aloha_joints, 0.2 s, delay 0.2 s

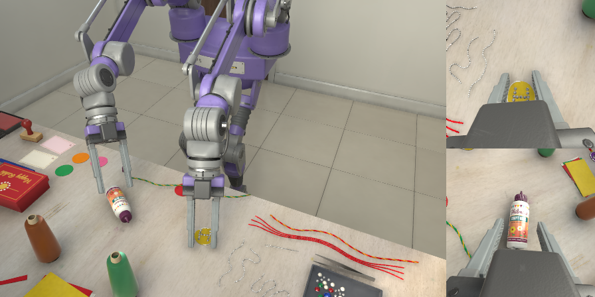R joints -14 67 99 24 48 -58, 773 108 55, 48 45 -75, 82 -55 19, 51. L joints 9 73 95 -7 52 17, 798 339 15, 48 20 -86, 39 -92 0, 34. Torso joints 284. Camera 1184 557 598, -72 -33 -61, -42 91 1
[0.157, 1.270, 1.660, -0.129, 0.910, 0.299, 0.43, -0.245, 1.163, 1.735, 0.419, 0.833, -1.009, 0.64, 0.284]

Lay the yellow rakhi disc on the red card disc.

[0.157, 1.244, 1.616, -0.048, 1.146, 0.257, 0.43, -0.245, 1.163, 1.734, 0.418, 0.832, -1.009, 0.64, 0.284]
